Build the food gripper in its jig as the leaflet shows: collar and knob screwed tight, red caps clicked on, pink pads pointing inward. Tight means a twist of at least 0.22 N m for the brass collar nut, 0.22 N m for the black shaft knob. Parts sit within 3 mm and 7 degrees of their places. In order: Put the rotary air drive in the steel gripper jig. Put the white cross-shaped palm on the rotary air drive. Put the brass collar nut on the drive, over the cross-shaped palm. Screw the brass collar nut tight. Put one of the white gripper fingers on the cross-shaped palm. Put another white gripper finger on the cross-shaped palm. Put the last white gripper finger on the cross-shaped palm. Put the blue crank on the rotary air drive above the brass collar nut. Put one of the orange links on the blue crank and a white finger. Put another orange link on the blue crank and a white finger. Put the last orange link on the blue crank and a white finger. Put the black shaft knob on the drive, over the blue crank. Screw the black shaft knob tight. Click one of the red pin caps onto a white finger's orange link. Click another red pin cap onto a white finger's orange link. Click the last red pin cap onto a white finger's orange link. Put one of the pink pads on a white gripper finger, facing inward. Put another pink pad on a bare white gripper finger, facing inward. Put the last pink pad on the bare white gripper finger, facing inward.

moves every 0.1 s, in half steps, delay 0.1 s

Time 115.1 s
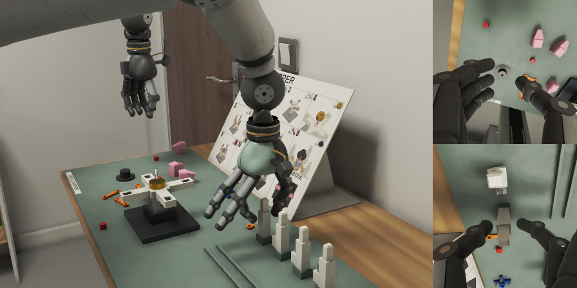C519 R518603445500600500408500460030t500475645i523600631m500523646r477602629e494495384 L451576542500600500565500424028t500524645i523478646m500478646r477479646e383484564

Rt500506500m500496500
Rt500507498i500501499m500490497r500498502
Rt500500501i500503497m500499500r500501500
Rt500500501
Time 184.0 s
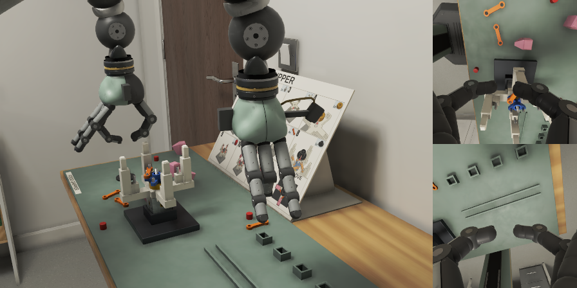C519 R512576411500600500516500401020t500480629i523601631m500518630r477602629e485479347 L447581487500600499590500544018t500519629i523397629m500483631r477398629e412481546

L475610521500474500500
L476596518500478500500e506564510
L480570515501484498500
L487542509501492498500
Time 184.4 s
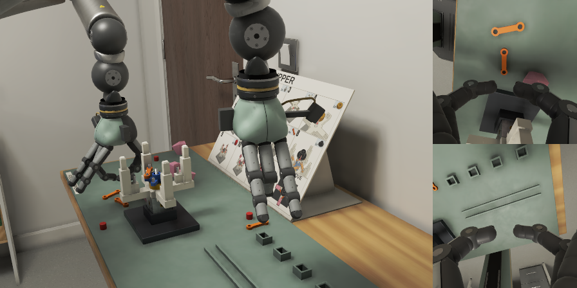C519 R512576411500600500516500401020t500480629i523601631m500518630r477602629e485479347 L441604493499600499579501562019t500519629i523398629m500483631r477398629e413497551

L492520503
hold
L498500499500500500500
hold
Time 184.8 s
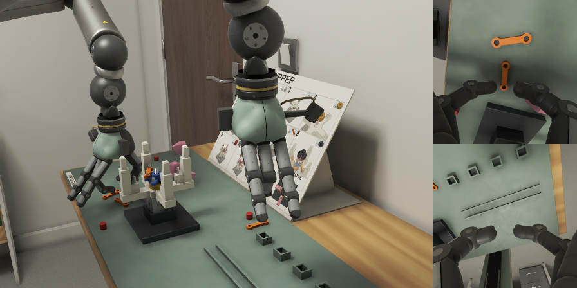C519 R512576411500600500516500401020t500480629i523601631m500518630r477602629e485479347 L440610494500600499576500565019t500519629i523398629m500483631r477398629e413501551

hold
hold
L499514497500498500500
L498530495
L497534496
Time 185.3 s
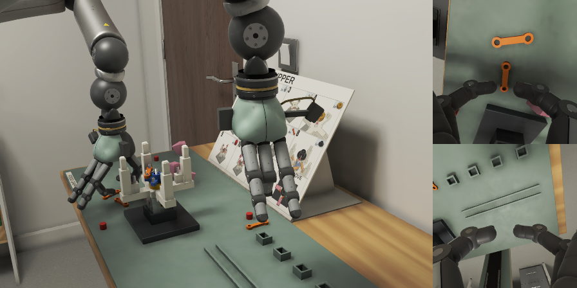C519 R512576411500600500516500401020t500480629i523601631m500518630r477602629e485479347 L440613493500600499576501565019t500519629i523398629m500483631r477398629e414502551

L498526499
L498514499501498498500
hold
hold
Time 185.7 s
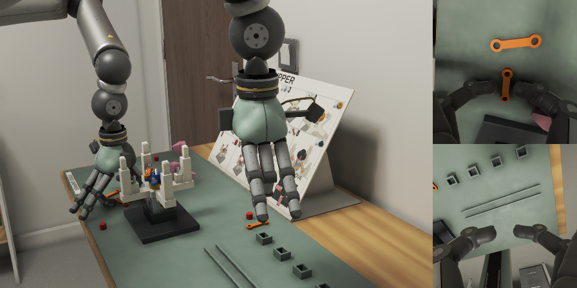C519 R512576411500600500516500401020t500480629i523601631m500518630r477602629e485479347 L440618493500600500575500566019t500519629i523398629m500483631r477398629e415506550

Lt500497500m500502500
Lt500494500m500505500
Lm500505500
Lm500505500
Lt500496500m500505500
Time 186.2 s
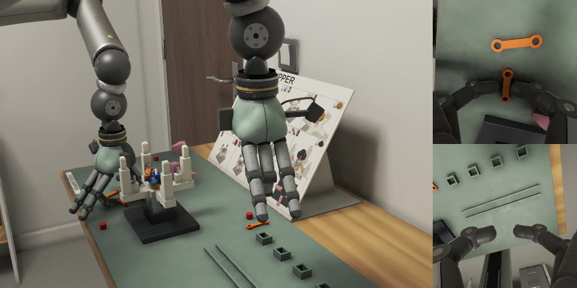C519 R512576411500600500516500401020t500480629i523601631m500518630r477602629e485479347 L440618493500600500575500566012t500516629i523398629m500486631r477398629e415506550

Lm500505500
Lt500496500m500505500
Lt500496499m500506499
Lt500499498m500502498
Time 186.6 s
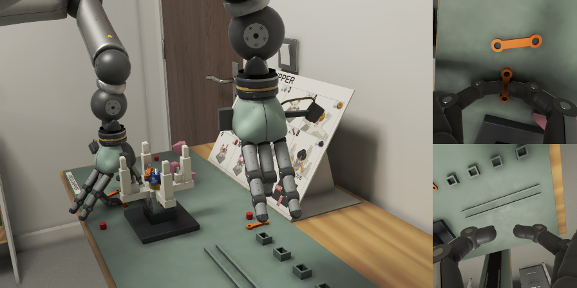C519 R512576411500600500516500401020t500480629i523601631m500518630r477602629e485479347 L440618493500600500575500566003t500512630i523398629m500491632r477398629e415506550

Lt500498497i500502501m500505496r500503503
Li500504503m500505496r500506505
Lt500497498i500505504m500506497
Lt500496498i500506505r500506505
Li500506505m500507497r500506505
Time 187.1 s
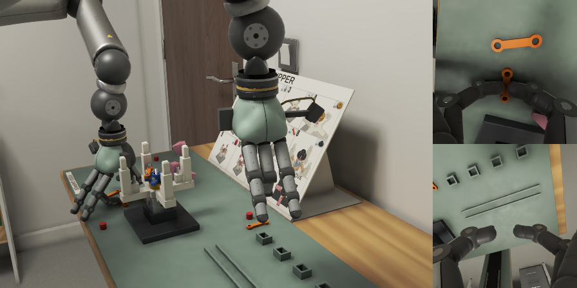C519 R512576411500600500516500401020t500480629i523601631m500518630r477602629e485479347 L440618493500600500575500566003t500512629i523401632m500492630r477402633e415506550

Lt500495498i500506505m500508496r500506505
L497496501t500495497i500507505r500506505
L500474500i500507504r500506505
L502448496500498500500
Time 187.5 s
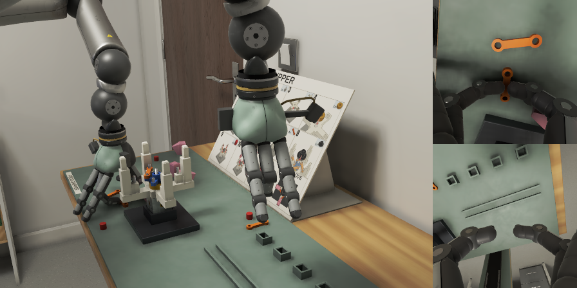C519 R512576411500600500516500401020t500480629i523601631m500518630r477602629e485479347 L440617493500600500575500566002t500512629i523408638m500492631r477405636e415506550

L509418485500488500500i500505503r500504502e502444490
L515398472500478500500i500507504m500508495e506432483
L521386466500472500500e507430477
L524382463500468500500e505422471
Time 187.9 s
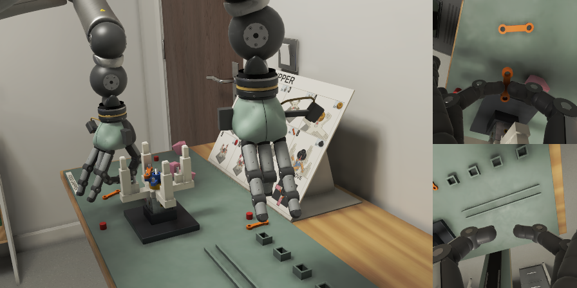C519 R512576411500600500516500401020t500480629i523601631m500518630r477602629e485479347 L442601490500600500569500572002t500512629i523415642m500492631r477414642e415495549

L526382459500464500500e503402457
L529394452500460500500e508416451
L543434432500444500500i500502501e537462440
L553478416499428502500e564498426
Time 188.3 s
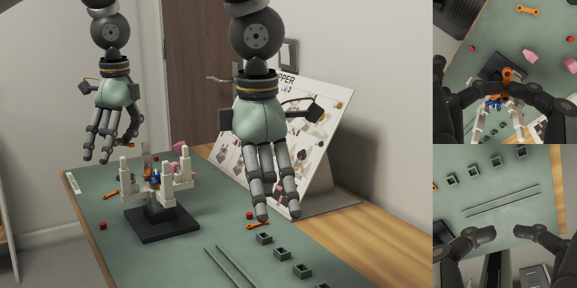C519 R512576411500600500516500401020t500480629i523601631m500518630r477602629e485479347 L448576481501600500547500588002t500512629i523419644m500492631r477416643e415476541

L550506422499434502500
L536518442500452500500
L517530468499472497500
L502538490499490497500
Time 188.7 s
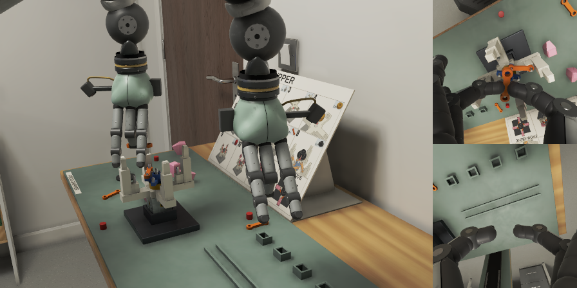C519 R513576411500600501516500401020t500480629i523601631m500518630r477602629e485479347 L458575464499600500503500600002t500512629i523421645m500492631r477416643e428478526

L496538500
L497532501
L497522501500500500500
L498508499
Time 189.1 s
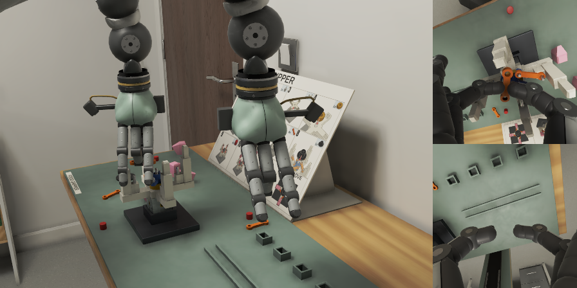C519 R512576411500600500516500401020t500480629i523601631m500518630r477602629e485479347 L459583463500600500498500600002t500512629i523421645m500492631r477416643e431483525

hold
L496500500
hold
hold
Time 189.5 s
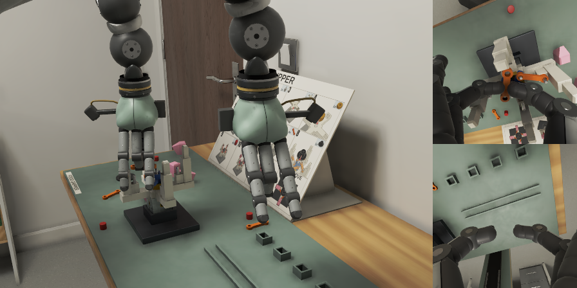C519 R512576411500600501516500401020t500480629i523601631m500518630r477602629e485479347 L459584463500600500498500600002t500512629i523421645m500492631r477416643e431484525

hold
hold
L496508500501500498500
L496514500502500496500
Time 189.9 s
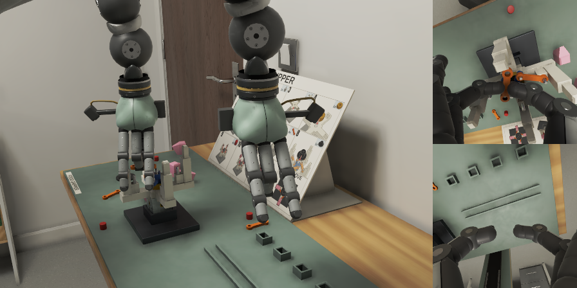C519 R512576411500600500516500401020t500480629i523601631m500518630r477602629e485479347 L459585463500600500498500600002t500512629i523421645m500492631r477416643e431484525

L496514500
L496510500
L497508501
L497506501
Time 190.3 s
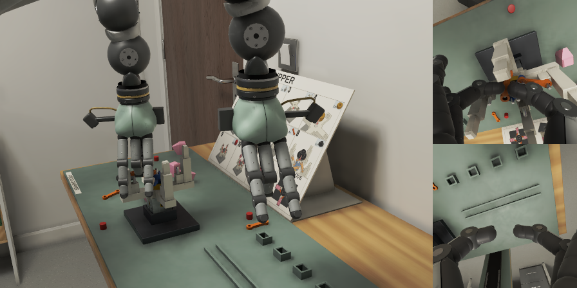C519 R512576411500600500516500401020t500480629i523601631m500518630r477602629e485479347 L459588462501600501498499600002t500512629i523421645m500492631r477416643e432486524

L497506501
hold
hold
L497500501
hold
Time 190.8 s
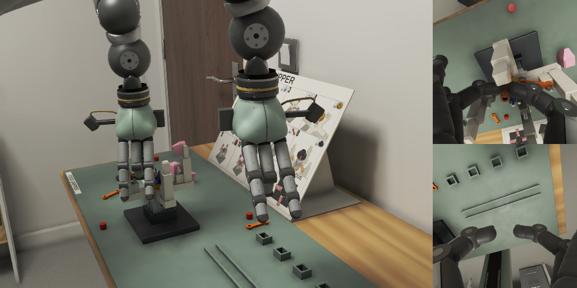C519 R512576411500600500516500401020t500480629i523601631m500518630r477602629e485479347 L459589463501600501498499600002t500512629i523421645m500492631r477416643e433487524

hold
hold
L495498502502502501500
L495500502502504501500
L497504501
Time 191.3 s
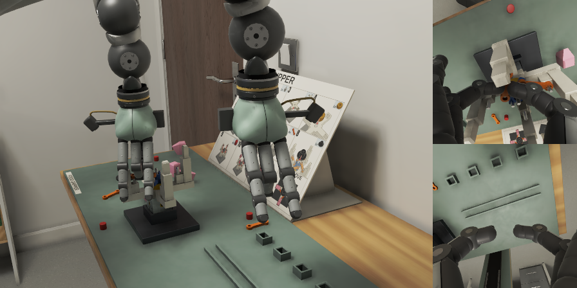C519 R512576411500600500516500401020t500480629i523601631m500518630r477602629e485479347 L459589463501600501499499600002t500512629i523421645m500492631r477416643e433487524

L497508501
L497508501
L497506501
L497504501e502498492
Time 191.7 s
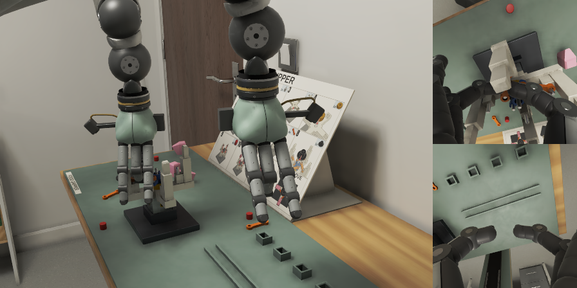C519 R512576411500600500516500401020t500480629i523601631m500518630r477602629e485479347 L459591463500600501500499600002t500512629i523421645m500492631r477416643e433488523

hold
hold
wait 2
Lt500497499m500504498r500497499
Lt500499500m500501500r500499500
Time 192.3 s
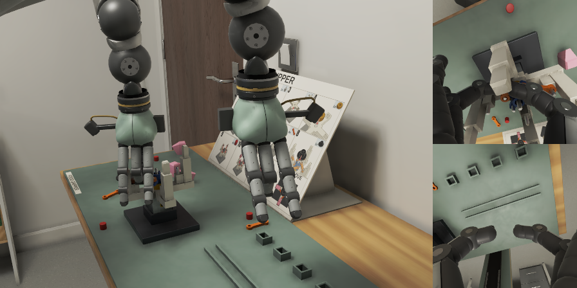C519 R512576411500600501516500401020t500480629i523601631m500518630r477602629e484479347 L459592463501600502500498600002t500512629i523421645m500492631r477416643e433487523

Lt500501500m500499500
Lr500502501
Lt500502500m500498500
Lt500502500i500491495m500496500r500493496
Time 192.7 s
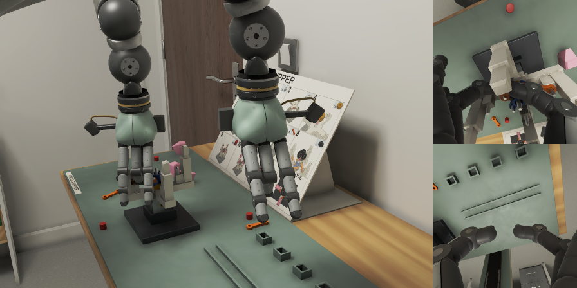C519 R512576411500600500516500401020t500480629i523601631m500518630r477602629e485479347 L459592463501600502500498600003t500513629i523421645m500492631r477416643e433487523

Lt500501500i500486492r500488492
Li500483489r500489493
Li500485489r500491494
Li500490492r500493494
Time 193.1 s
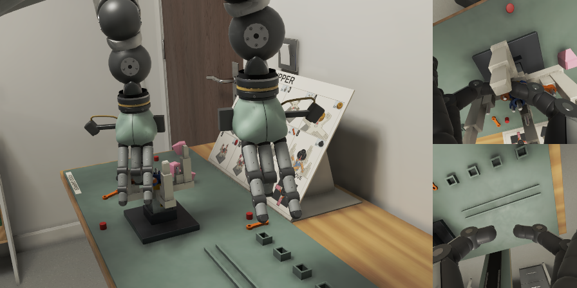C519 R512576411500600500516500401020t500480629i523601631m500518630r477602629e485479347 L459592463501600502500498600008t500514629i523409638m500488631r477407637e433487523

Li500493494r500492493
hold
hold
L497476501
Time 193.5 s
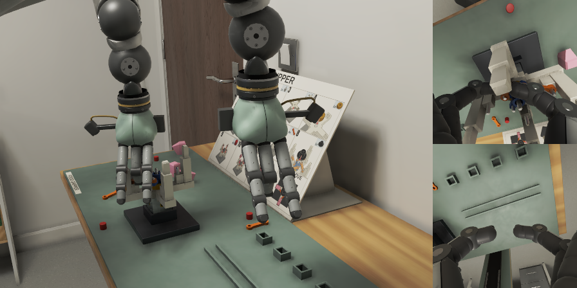C519 R512576411500600500516500401020t500480629i523601631m500518630r477602629e485479347 L459592463501600502500498600008t500514629i523399630m500488631r477399631e433487523

L497452501497500501500
L497438501
L496436503499502502500t500501500m500498500
L491450509499512502500t500505500m500495500
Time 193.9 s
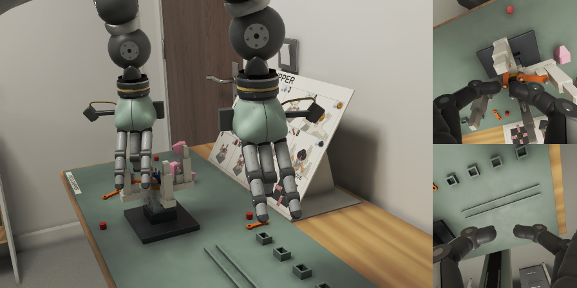C519 R512576411500600500516500401020t500480629i523601631m500518630r477602629e484479347 L459583463500600501500499600008t500514629i523398629m500488631r477398629e431483524

L487470518499524502500m500495500
L481486531500542500500
L474496541500560500500e472482531
L469498547499570502500e466482535
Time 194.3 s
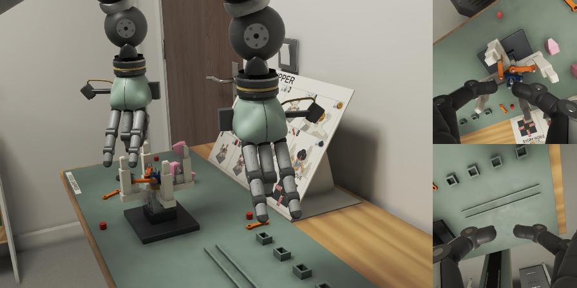C519 R512576411500600501516501401020t500480629i523601631m500518630r477602629e485479347 L456576466500600500519500598017t500518629i523398629m500483631r477398629e426478528

L466498548499574502500e464486538
L467498551500578500500
L468500549500578500500
L465512550500576500500
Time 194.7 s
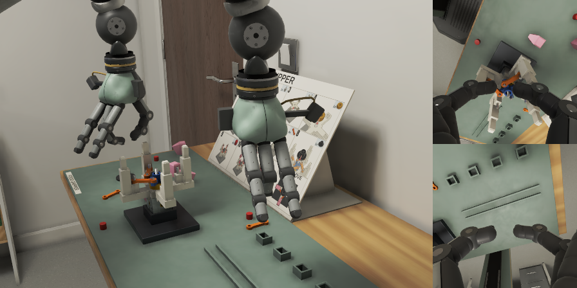C519 R512576411500600501516500401020t500480629i523601631m500518630r477602629e485479347 L450575477500600500568500573018t500519629i523398629m500483631r477398629e418474537

L465530550499578502500
L468552549499576502500e478524532
L467570551500576500500e484534530
L465578550500576500500e486542531
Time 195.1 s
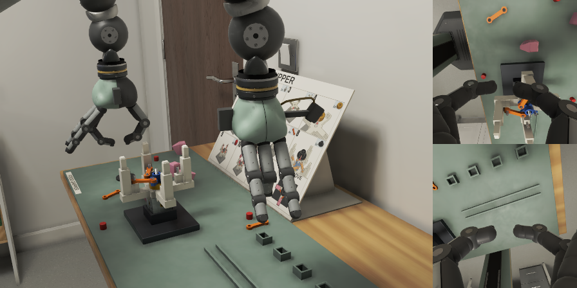C519 R512576411500600501516500401020t500480629i523601631m500518630r477602629e485479347 L443582488499600499597501523018t500519629i523398629m500483631r477398629e411477545

L465582550500578500500
L466580548500576500500e480562537
L468574545500572500500e470582545
L475560535500556500500e471578537
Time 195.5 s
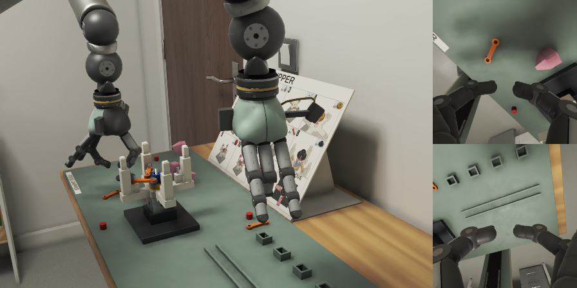C519 R512576411500600501516500401020t500480629i523601631m500518630r477602629e485479347 L437600499499600500594501465018t500519629i523398629m500483631r477398629e407488553

L482542525500536500500
L490522511501520498500
L496508503
hold
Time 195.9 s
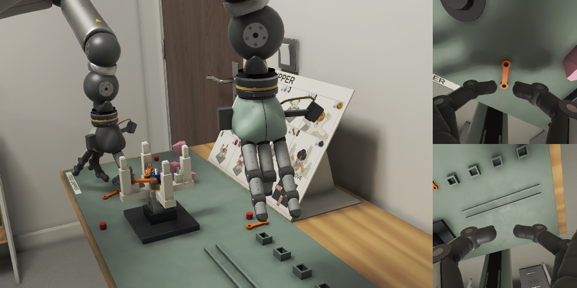C519 R512576411500600500516500401020t500480629i523601631m500518630r477602629e485479347 L433610505499600500579500439018t500519629i523398629m500483631r477398629e402499558

hold
hold
L496514500
L496530500
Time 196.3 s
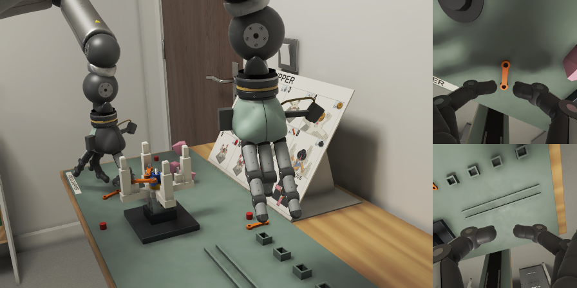C519 R512576411500600500516500401020t500480629i523601631m500518630r477602629e485479347 L433611505500600500579500438018t500519629i523398629m500483631r477398629e402499558

L496532500
L496526500
L496514498
hold
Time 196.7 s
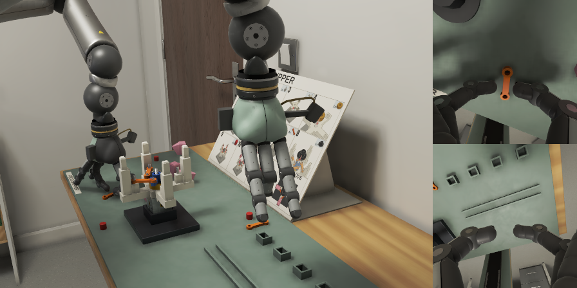C519 R512576411500600500516500401020t500480629i523601631m500518630r477602629e485479347 L433617505500600500579500438018t500519629i523398629m500483631r477398629e403504558

hold
Lt500497500m500502500
Lt500494500m500505500
L497500501m500505500
Lm500505500
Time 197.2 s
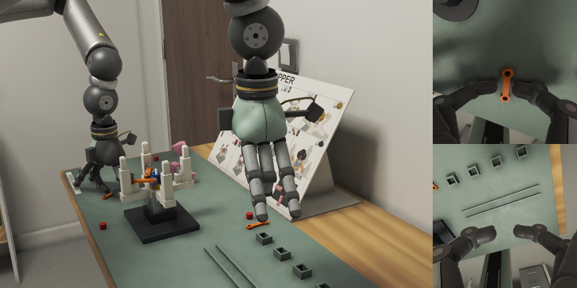C519 R512576411500600500516500401020t500480629i523601631m500518630r477602629e485479347 L433618505500600500579500438015t500517629i523398629m500484631r477398629e404504558

Lt500497500m500505500
Lt500497500m500505500
Lt500496500m500505500
Lt500499500m500501500
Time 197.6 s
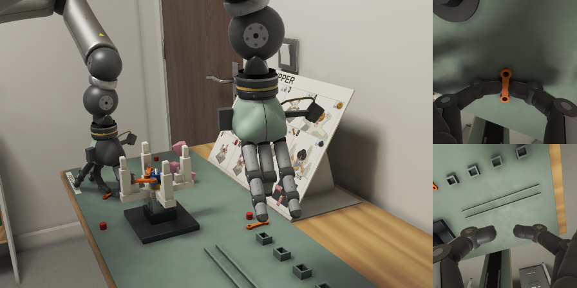C519 R512576411500600500516500401020t500480629i523601631m500518630r477602629e485479347 L432618505500600500579500438005t500513629i523398629m500490631r477398629e403504558

Lt500499498i500501501m500503497r500501501
Lt500498497i500504503m500506496r500505504
Li500505504r500506505
Li500506505r500506505
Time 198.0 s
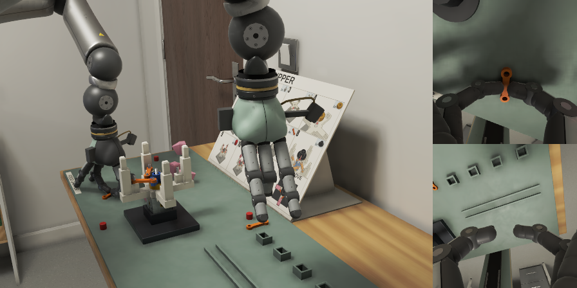C519 R512576411500600500516500401020t500480629i523601631m500518630r477602629e485479347 L432618505500600500579500438003t500512628i523400631m500491630r477400631e403504558

Lt500497499r500506505
Li500506504m500506497r500506505
Lt500496498i500507505m500507497r500507505
L500496500
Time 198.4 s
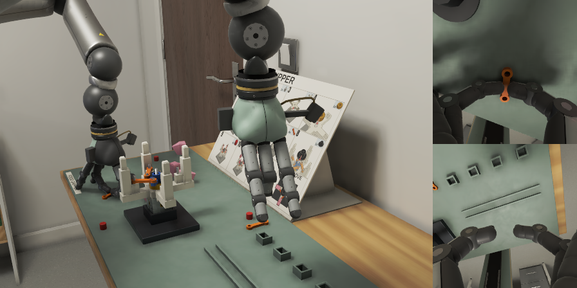C519 R512576411500600500516500401020t500480629i523601631m500518630r477602629e485479347 L432618505500600500579500438003t500512629i523405635m500492630r477404635e403504558

L501476498498498499500t500495497i500507504m500508496r500505503
L504452495498500499500i500507504r500507504
L517426488498510499500i500507504r500507504
L529404476498520499500i500506503r500507504e508434484
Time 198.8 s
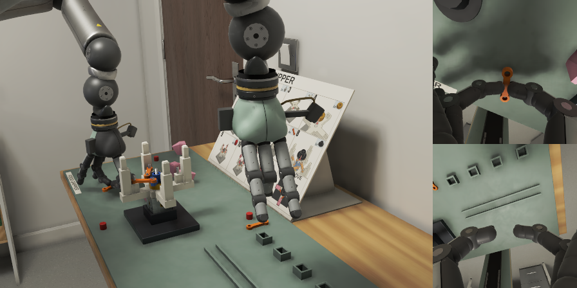C519 R512576411500600500516500401020t500480629i523601631m500518630r477602629e485479347 L433611504500600499578500438002t500512629i523413640m500492630r477412640e402501559

L539394470500526500500i500505503r500507504e517424473
L540392466500528500500i500505503r500506503e518430466
L547396462500530500500e519434465
L555400458500534500500i500504502r500503501e526436455
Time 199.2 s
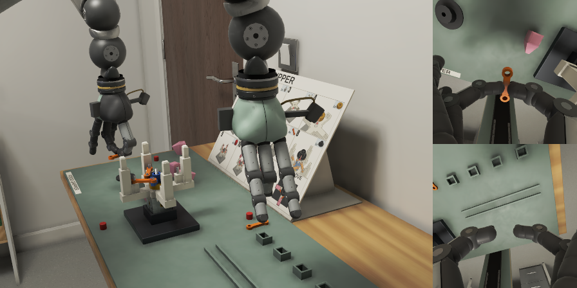C519 R512576411500600500516500401020t500480629i523601631m500518630r477602629e485479347 L442588498500600499564499424002t500512629i523419643m500492631r477419644e404486554

L568424446499544502500e545450442
L582452435499554502500e563466428
L589478429500558500500
L587494428498558499500
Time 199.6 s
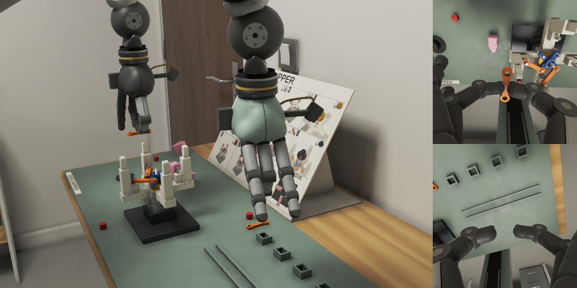C519 R512576411500600500516500401020t500480629i523601631m500518630r477602629e485479347 L458573485499600499533500406002t500512629i523421645m500492631r477421645e413474541

L568506444498546499500
L543516465501530498500
L521528483499518497500
L504538495499506497500
